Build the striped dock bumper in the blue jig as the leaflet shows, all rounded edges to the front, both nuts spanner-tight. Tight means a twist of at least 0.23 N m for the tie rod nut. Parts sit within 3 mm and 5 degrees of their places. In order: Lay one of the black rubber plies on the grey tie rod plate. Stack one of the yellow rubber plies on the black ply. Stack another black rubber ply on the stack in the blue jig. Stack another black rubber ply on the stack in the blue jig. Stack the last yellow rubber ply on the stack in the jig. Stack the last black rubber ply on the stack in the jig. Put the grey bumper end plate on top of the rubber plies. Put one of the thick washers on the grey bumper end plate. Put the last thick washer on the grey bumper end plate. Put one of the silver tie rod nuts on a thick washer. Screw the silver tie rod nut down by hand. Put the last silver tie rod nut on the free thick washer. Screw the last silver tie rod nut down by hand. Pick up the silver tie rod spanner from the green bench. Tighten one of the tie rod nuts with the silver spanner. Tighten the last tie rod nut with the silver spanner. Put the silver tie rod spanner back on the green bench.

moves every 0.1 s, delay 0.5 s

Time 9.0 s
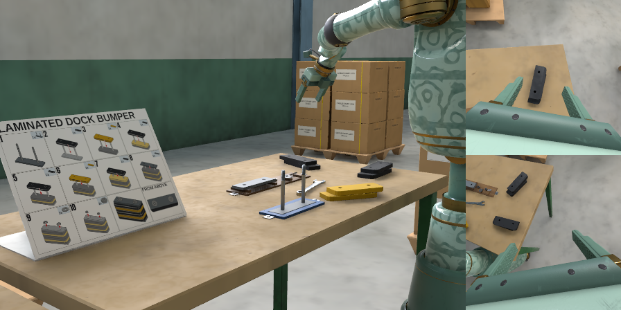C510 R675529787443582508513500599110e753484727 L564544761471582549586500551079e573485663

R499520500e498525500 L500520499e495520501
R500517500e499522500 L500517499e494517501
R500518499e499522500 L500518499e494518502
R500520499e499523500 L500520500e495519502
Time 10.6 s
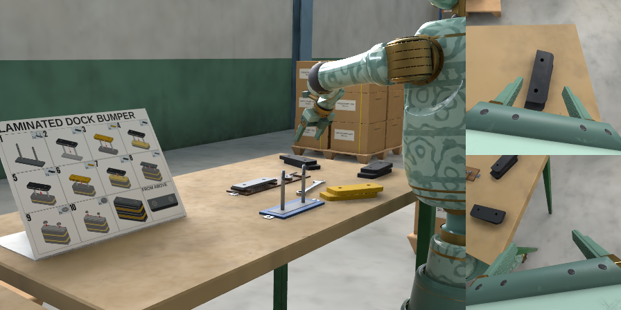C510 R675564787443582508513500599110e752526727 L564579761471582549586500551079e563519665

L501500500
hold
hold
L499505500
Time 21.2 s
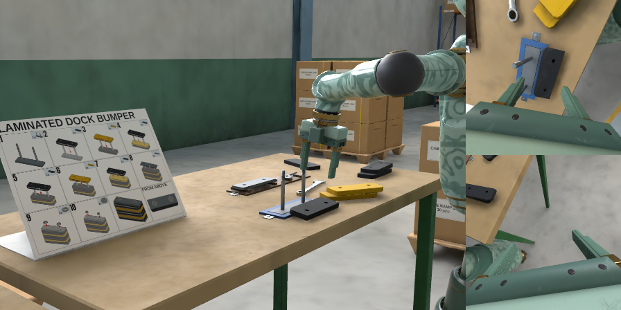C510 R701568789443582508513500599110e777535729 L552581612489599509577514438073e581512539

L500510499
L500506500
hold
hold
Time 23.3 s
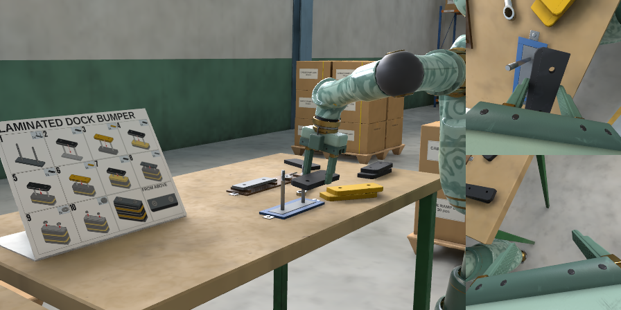C510 R701568789443582508513500599110e777535729 L552579612489599510577515438054e582512539

L495500500502467496500
L495500501502467497500
L494501501502467497500e495504504
L494501500501467497500e495506503
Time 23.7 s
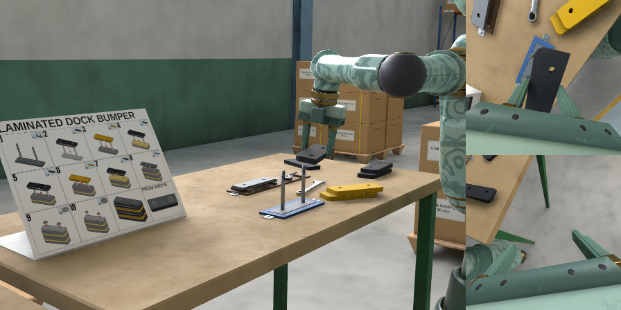C510 R701568789443582508513500599110e777534729 L551565612491599509592512463054e582512539

L495501500501467497500
L495501500501467497500
L495501500501466497500
L495501500501466497500
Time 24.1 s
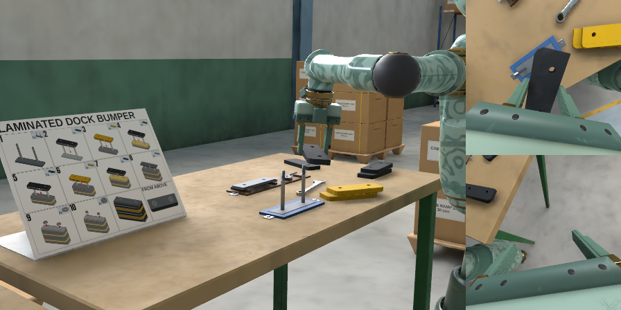C510 R701568789443582508513500599110e777534729 L549566612492599507599507512054e579512540

L495501501501467497500
L495501500501467498500
L495500500501467498500
L495500500501467498500
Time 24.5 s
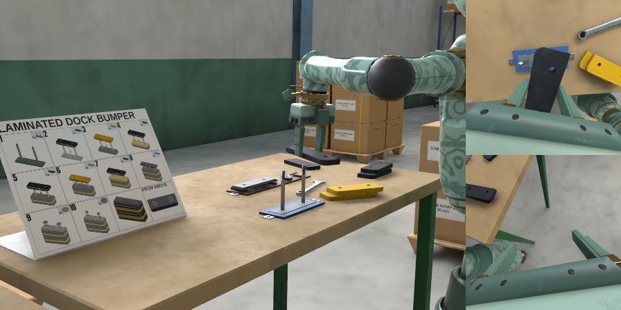C510 R701568789443582508513500599110e777535729 L546566612494600505581502558054e577514542

L494501501500466498500
L495501501500466498500
L495501500500466498500e495503504
L495501500500467498500e495503504
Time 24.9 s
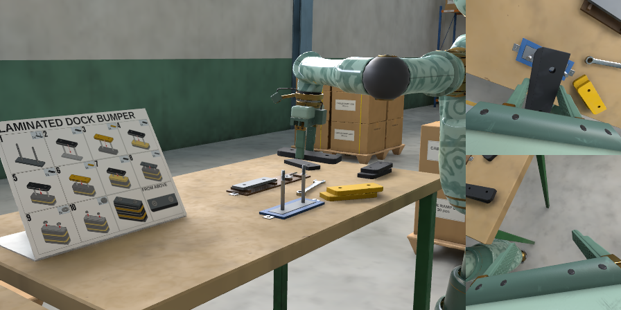C510 R701568789443582508513500599110e777535729 L544567612496600504543498590054e575514544

L494500500500467498500e495501504
L495500500500467498500e496499504
L496502500500468499500e497500504
L496504500499473499500e497500503
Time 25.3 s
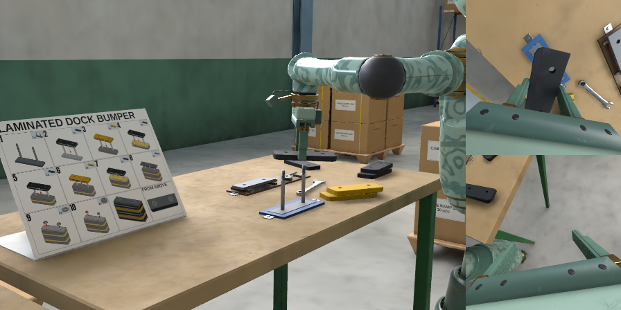C510 R701568789443582508513500599110e777535729 L541568613497600502493498600054e574514545

L497507500499482499500e498501503
L499510500500490499500
L500507500
hold
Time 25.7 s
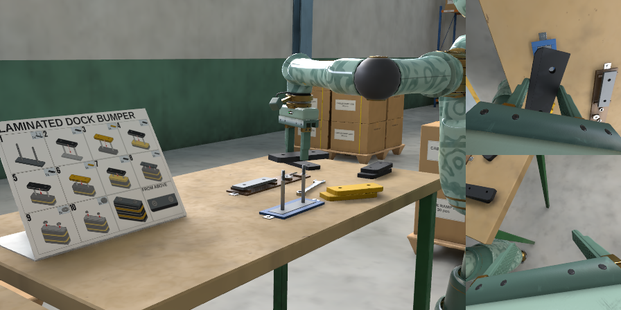C510 R701568789443582508513500599110e777535729 L539568613499600501446499584054e572514547

hold
hold
hold
L500500500
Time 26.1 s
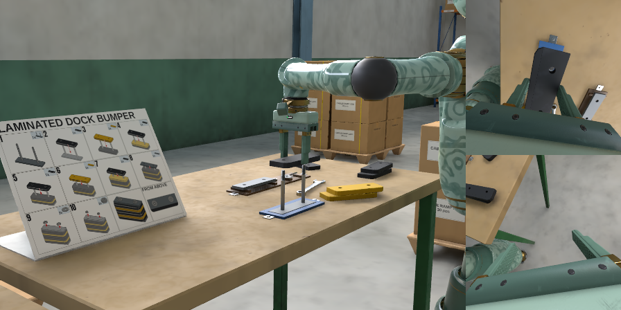C510 R701568789443582507513500599110e777535729 L538572613500600500424501565054e571515548

L500502502500500501500
L500503504
L500503503
L500502501
L500501500
L500501500
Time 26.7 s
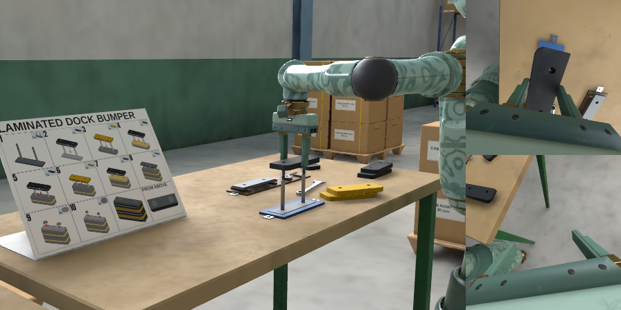C510 R701568789443582508513500599110e777535729 L537572613500600500423500564054e571515548

L500502500
L501503500
L501503500
hold
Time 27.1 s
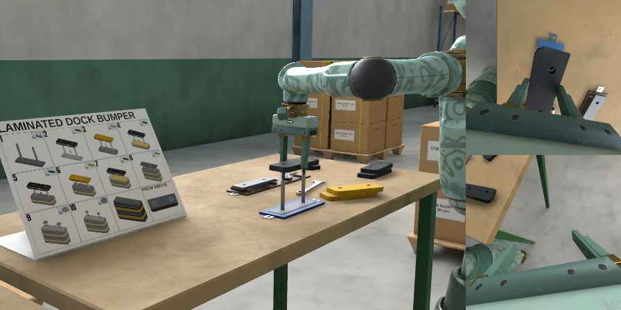C510 R701568789443582508513500599110e777535729 L537574614500600500423500564054e570515549

hold
hold
hold
hold
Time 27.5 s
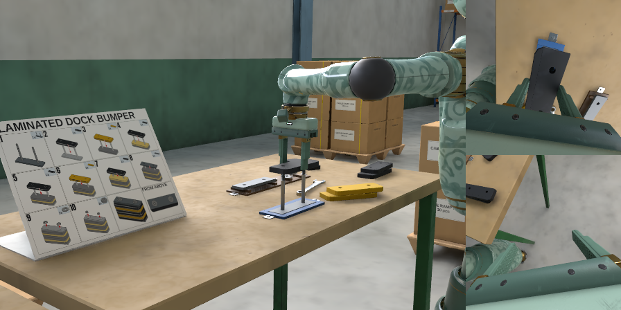C510 R701568789443582508513500599110e777535729 L537575614500600500423500564054e570515549

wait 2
L501503500
L501510500
L500520500
L500529500
L500534499
L500535499
L501531500
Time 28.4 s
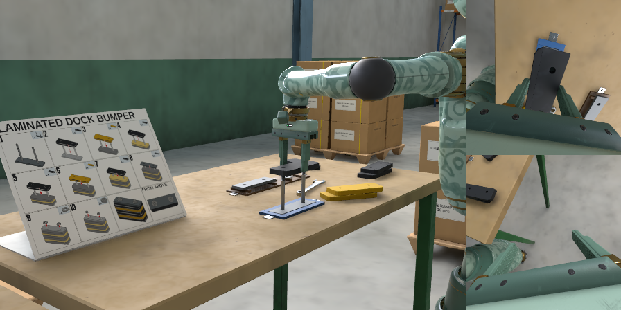C510 R701568789443582508513500599110e777535729 L538577614500600500424500564054e570515549

L501526500
L500517500
L500509499
L500503499
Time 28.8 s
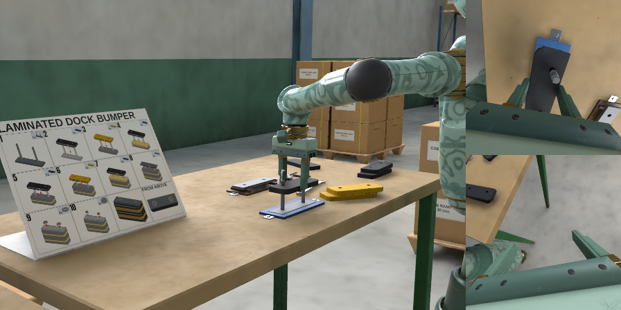C510 R701568789443582508513500599110e777535729 L537590614500600500423500564054e568515551

hold
hold
L500500500500500500518
hold
